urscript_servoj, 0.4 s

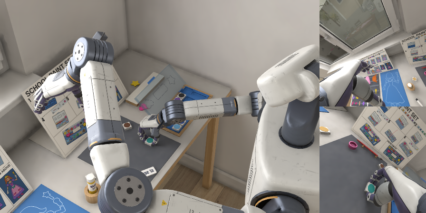R joints 2 45 -15 106 17 -66 47, 501 -378 16, 0 0 -100, 94 -35 0, 25, tips 15 26 124, 24 66 125, 6 66 125, -10 40 63, -21 39 57. L joints 109 9 -73 70 69 -97 57, 625 -10 518, 0 0 -100, -100 0 0, 96, tips 15 12 123, 21 -106 124, 4 -106 125, -13 -107 122, -28 -104 102. Torso joints 659. Base. Camera 204 746 1310, 16 -70 -69, -98 -21 -1
servoj([0.0274, 0.7841, -0.2634, 1.8469, 0.3024, -1.1480, 0.8285]) # right
rq_move(189) # right
set_thumb([0.015, 0.026, 0.124]) # right
set_index([0.024, 0.066, 0.125]) # right
set_middle([0.006, 0.066, 0.125]) # right
set_ring([-0.010, 0.040, 0.063]) # right
set_little([-0.021, 0.039, 0.057]) # right
servoj([1.9092, 0.1636, -1.2719, 1.2233, 1.1994, -1.6903, 0.9927]) # left
rq_move(0) # left
set_thumb([0.015, 0.012, 0.123]) # left
set_index([0.021, -0.106, 0.124]) # left
set_middle([0.004, -0.106, 0.125]) # left
set_ring([-0.013, -0.107, 0.122]) # left
set_little([-0.028, -0.104, 0.102]) # left
set_torso([0.659])
set_base([0.000, 0.000, 0.0000])

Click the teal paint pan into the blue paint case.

servoj([-0.1156, 0.9048, -0.1428, 1.9418, 0.3618, -1.1093, 0.8356]) # right
rq_move(228) # right
set_thumb([0.017, 0.045, 0.119]) # right
set_index([0.022, 0.055, 0.122]) # right
set_middle([0.006, 0.057, 0.122]) # right
set_ring([-0.010, 0.040, 0.059]) # right
set_little([-0.020, 0.040, 0.054]) # right
servoj([1.9100, 0.1630, -1.2717, 1.2246, 1.1995, -1.6914, 0.9941]) # left
set_base([0.000, 0.000, -0.0002])
